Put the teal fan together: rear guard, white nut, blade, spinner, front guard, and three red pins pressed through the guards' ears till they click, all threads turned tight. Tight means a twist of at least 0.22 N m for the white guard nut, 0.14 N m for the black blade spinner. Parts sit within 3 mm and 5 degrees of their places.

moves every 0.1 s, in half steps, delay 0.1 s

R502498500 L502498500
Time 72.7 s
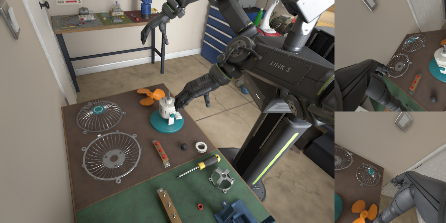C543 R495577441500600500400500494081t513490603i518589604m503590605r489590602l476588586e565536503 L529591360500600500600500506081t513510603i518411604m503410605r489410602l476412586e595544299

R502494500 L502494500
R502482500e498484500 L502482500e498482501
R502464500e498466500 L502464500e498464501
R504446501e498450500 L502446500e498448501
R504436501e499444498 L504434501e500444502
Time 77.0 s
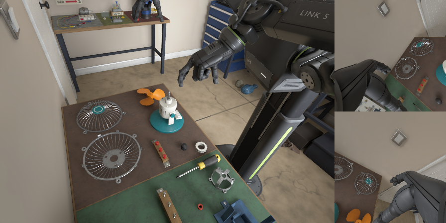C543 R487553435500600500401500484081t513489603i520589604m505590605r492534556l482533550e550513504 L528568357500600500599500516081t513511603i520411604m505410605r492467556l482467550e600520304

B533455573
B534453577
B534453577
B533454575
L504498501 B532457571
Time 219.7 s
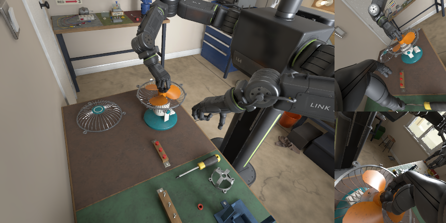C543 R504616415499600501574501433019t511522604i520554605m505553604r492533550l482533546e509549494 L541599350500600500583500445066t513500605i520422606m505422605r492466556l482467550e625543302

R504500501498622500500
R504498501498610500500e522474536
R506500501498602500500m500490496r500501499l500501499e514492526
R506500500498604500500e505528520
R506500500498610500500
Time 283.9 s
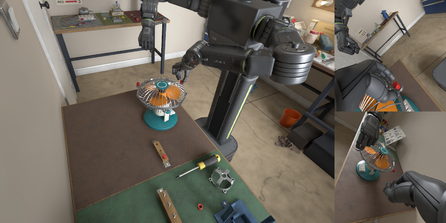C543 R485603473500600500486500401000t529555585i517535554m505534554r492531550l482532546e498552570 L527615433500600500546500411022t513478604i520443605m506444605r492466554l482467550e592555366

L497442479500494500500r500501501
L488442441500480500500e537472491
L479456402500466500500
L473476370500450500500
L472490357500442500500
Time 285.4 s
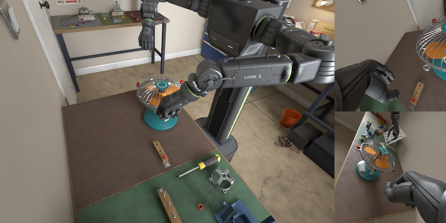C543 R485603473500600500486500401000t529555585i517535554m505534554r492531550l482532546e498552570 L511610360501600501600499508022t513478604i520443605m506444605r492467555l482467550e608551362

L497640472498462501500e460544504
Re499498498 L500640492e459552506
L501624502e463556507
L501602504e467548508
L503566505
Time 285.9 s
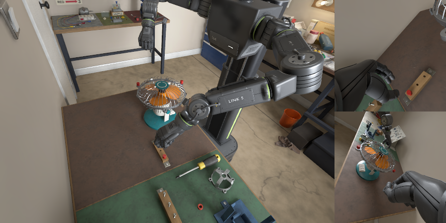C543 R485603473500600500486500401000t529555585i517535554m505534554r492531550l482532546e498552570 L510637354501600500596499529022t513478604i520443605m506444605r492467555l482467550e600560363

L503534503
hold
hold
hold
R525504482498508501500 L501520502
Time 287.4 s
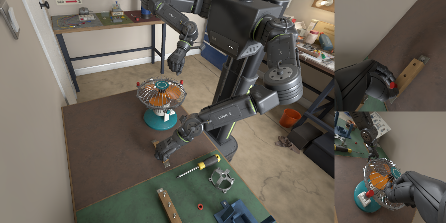C543 R523613436493599490444488418000t529555585i517535554m505534554r492531550l482532546e486550515 L509656355500600500596501530014t513474604i520447605m506447607r492467555l482467550e595571365

R549546500500502500500e530480423 Lt500498499i499500500m499505498
R520542509e519490457 Lt501494498i499501499m499508498r500499498l500500499
R507532512e510496478 Lt501490497i499502498m499509497r500500497l501500498
R502520509e504500491 L501488504i500503499
Re503502497 L503474503m500508497r500500498l501500498
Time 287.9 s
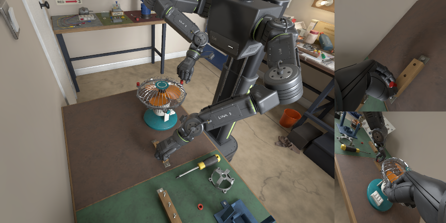C543 R532621436493599490443488419000t529555585i517535554m505534554r492531550l482532546e493545497 L509656355500600500596500529009t513471603i519449604m505448606r492466553l482467548e594571365

R501506502 L501450502m500504499r500500498l500500498
R501508502 L501428504i499503499r500500498
R500510502 L501394504i499504499m500504499r500500498l500500498e519444488
R500512502 L501366504m500505498r500500498e528430488
R500516502 L501346502e533422492
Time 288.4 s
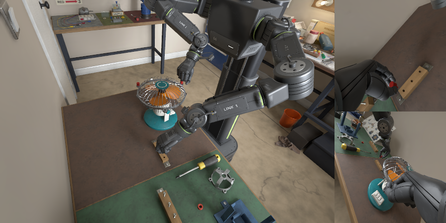C543 R532623435493599490443488418000t529555585i517535554m505533553r492531550l482532546e493545496 L510642355499600500596501530008t513471604i519450605m505450605r492466550l482467546e598565364

R500518502 L500338506t500492498r500499498l500499498
R500520502 L498344526
R499518504m500501501 L497356555
L494398599e500450506
L492444632500498498500r499499499l500499499
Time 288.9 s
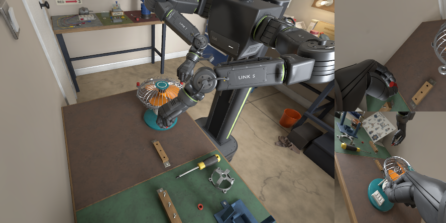C543 R532624435492599490444487418000t529555585i517535554m505534554r492531550l482532546e493547496 L509610360499600500596501530008t513471604i519450605m505451605r492466548l482466544e605550362

L490492638
R499516504 L492522622
R500504502 L494538583
R498486501m500500499 L499540547
R495454495 L499528520
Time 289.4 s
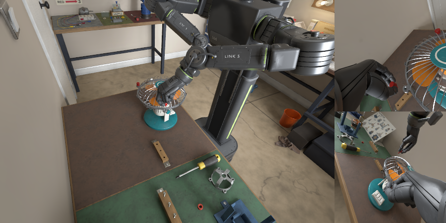C543 R532624435492599490444487418000t529555585i517535554m505534554r492531550l482532546e493547495 L508611384500600500595500531008t513471604i519450605m505451605r491465547l482465543e599547364

R488422491500496498500m500499499
R453414507502488499500
R412426532505478497500 L503498505
R380448567507470496500
R369464597507466496500e493468711
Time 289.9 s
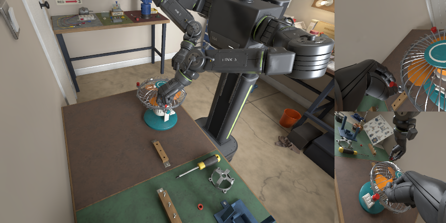C543 R522610437494600492450491414000t529555585i517535554m505534553r492531550l482532546e491537508 L508613385500600500595500530008t513471604i519450605m505451605r491465547l482465543e598549364

R381474621507462496500e512492717
R397476631509462496500e527528713
R405478625509462496500e537560691
R403482610509466498500e541568650 Lt499491497m500504499r500499499
R408484588507472498500
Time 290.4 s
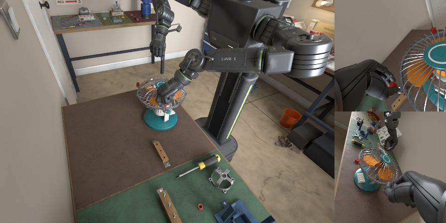C543 R498604462499600498475498403000t529555585i517535554m505533553r492531550l482532546e493538554 L508613386500600500595500530008t513471604i519450605m505451605r491465547l482465543e598548364

R423488568504480499500
R453492540
R481496520502494500500
R497498505
hold
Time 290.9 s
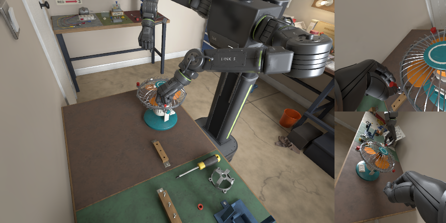C543 R485603473500600499486499401000t529555585i517535554m505533553r492531550l482532546e499546569 L508613386500600500595500530008t512471604i519450605m505450606r491464547l482465543e598549364

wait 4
R502500500
hold
hold
L504506499t502486495i499507498m500508497r500500501
L506512500500500502500t503480491i499510496m499511495
L506514500t503479491
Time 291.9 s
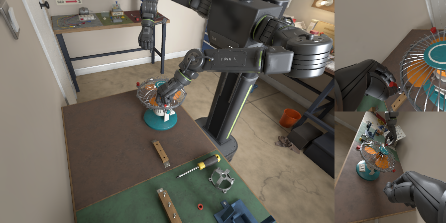C543 R485603473500600500486500401000t529555585i517535554m505533553r492531550l482532546e499546569 L508613386500600500595500530008t513470604i519450605m505450606r491464547l482465543e598549364

L504514501t502479491i499511496m499511495
L504514501m500511495r500500499e496498501
L502514500e496500501
L502514500
L502514500
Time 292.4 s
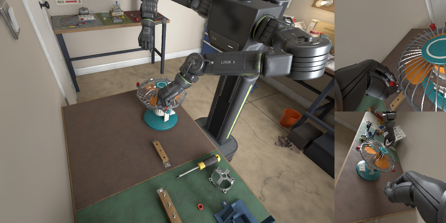C543 R485603473500600500486500401000t529555585i517535554m505533553r492531550l482532546e498546569 L508617385499600500595501530005t514469603i521452605m504451606r492464547l482465543e598550364

hold
L503510503
hold
hold
hold
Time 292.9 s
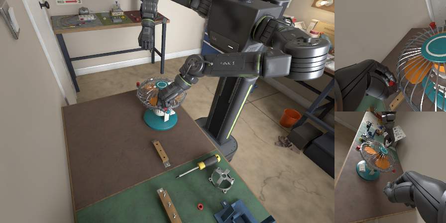C543 R485603473500600500486500401000t529555585i517535554m505533553r492531550l482532546e498546569 L508618385499600499595501530005t514468603i521452605m505451606r492464547l482465542e597550364

L502502500
L502498500t501485494i498507497m500509496
Lt500495498i499503499m500503499
L502498500t500501500i500499500m500499500
Lt500501500i500499500m500499500
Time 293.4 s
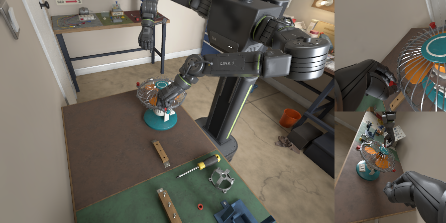C543 R485603473500600500486500401000t529555585i517535554m505533553r492531550l482532546e498546569 L508618385499600500595501530005t514469603i521451605m505450606r492464547l482465542e597550364

Lt500501500i500498500m500498500
Lt500502500i500498500m500498500
Lt500506500i500494500m500493499r500501501l500500501
Lt499507501i499494500r500502503
Li499496500m501496499r500501505l500501503
Lm501500500r500501504l501503504
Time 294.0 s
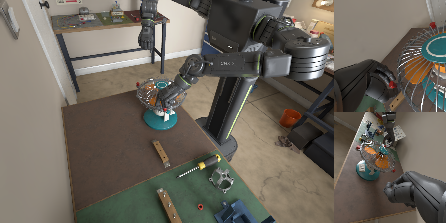C543 R485603473500600500486500401000t529555585i517535554m505533553r492531550l482532546e499546569 L508618385499600500595501530018t513475604i521445605m505443605r492465548l482465543e597550364

L502498500l501502505
L502490500r500500502
L502482500r500500502
L502474500l500500501
L504470501500504500500t500499500i500501501m500501500r500500502l500500501
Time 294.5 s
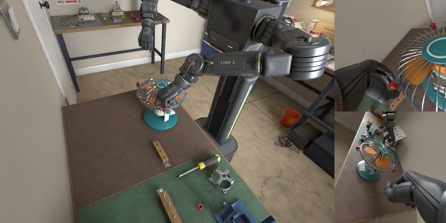C543 R485603473500600500486500401000t529555585i517535554m505533553r492531550l482532546e499546569 L508616385499600500595501530022t513478604i520443605m505443605r492466553l482468549e598550364

L507468496500522502500t500494499i499501500m500503499
L512470493500542502500t500499500i500501500m500501500
L513478491499564504500r500500501
L512484493500580506500
L508488492500588508500
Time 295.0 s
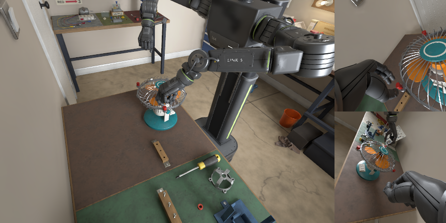C543 R485603473500600500486500401000t529555585i517535554m505533553r492531550l482532546e499546569 L509611384499600500599501510019t513476604i520445605m505445605r492466555l482468550e602548363

L506488493502590509500
L504488493502590509500
L505488495504590507500e477540501
L507490496504592507500
L507488498506592508500
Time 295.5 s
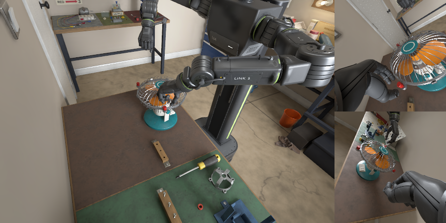C543 R485603473500600500486500401000t529555585i517535554m505533553r492531550l482532546e499546569 L510608383495600503585506448019t513477604i520445605m505445605r492466555l482468550e604554362

L507488498506594508500
L507486498507588506500
L507490498505562503500
hold
hold
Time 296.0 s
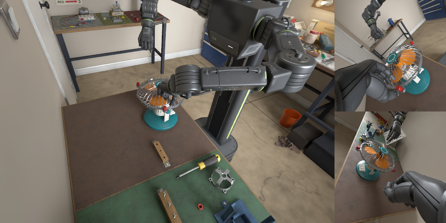C543 R485603473500600500486500401000t529555585i517535554m505533553r492531550l482532546e498546569 L511606382495599512537513408019t513477604i520445605m505445605r492466555l482468550e593560365

L504498501498502500500
hold
hold
Lt504499500i500496501m500499500
Lt523489498i501480501m500490503r500501504l500500501
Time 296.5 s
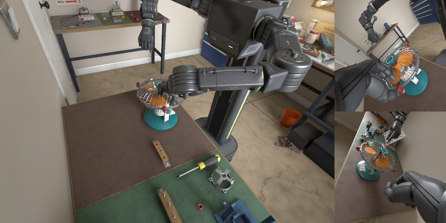C543 R485603473500600500486500401000t529555585i517535554m505533553r492531550l482532546e499546569 L512606382496599512533512406020t513477604i520444605m505445605r492466555l482468550e591560366

Lt539473488i502459494m500462502r498492529l500500512
Lt538458474i502450483m499446494r495457545l493481534
Lt518451464i501457476m498442478r493420526l485445531
Lt496459467i500476483r494425501l484435511
Lt488476481i500489490r499456485l489449488
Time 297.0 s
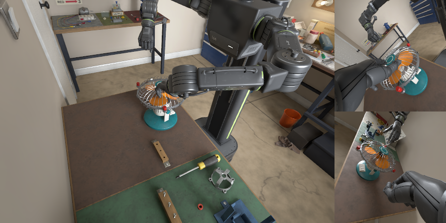C543 R485603473500600500486500401000t529555585i517535554m505533553r492531550l482532546e498546569 L512606382496599511533512406032t559429575i522387588m504383596r485409601l472434588e591560365

Lt494493494i500502503m500496496l497478487
Lt499504505i498534516m500516511r502505503
Lt498514514i496572504m500564516r503545514l502518511
Lt490522519i495575469m500589485r505579492l510555509
Lt480524516i497546455m501570454r505572458l515567480
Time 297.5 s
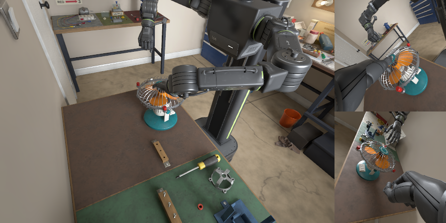C543 R485603473500600500486500401000t529555585i517535554m505533553r492531550l482532546e499546569 L512606382496599511533512406000t548423573i520437597m504416606r487412601l467410582e591560366

Lt483516509i499513469m500531454r502538449l512547462
Lt490508504
Lt497504500i500500495l503501484
Lt499503501m500499496l501499494
L500516500l500499498e493502502
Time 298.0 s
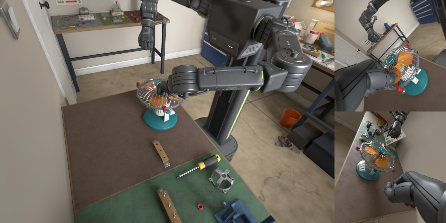C543 R485603473500600500486500401000t529555585i517535554m505533553r492531550l482532546e499546569 L512606382496599511533512406000t530443585i518465555m504467557r491468550l482469548e591560365

L496548499t499502500l500500499e484516506
L495570497e484528508
L497576497e484534508
L500564498
L502544500
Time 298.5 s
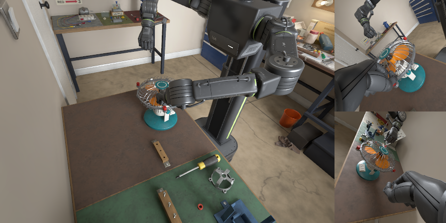C543 R485603473500600500486500401000t529555585i517535554m505533553r492531550l482532546e498546569 L511617381496599512533513406000t529446585i517465553m504466554r491468550l481469546e589564366

L504528501
hold
L501508502
L503508503
L503510503
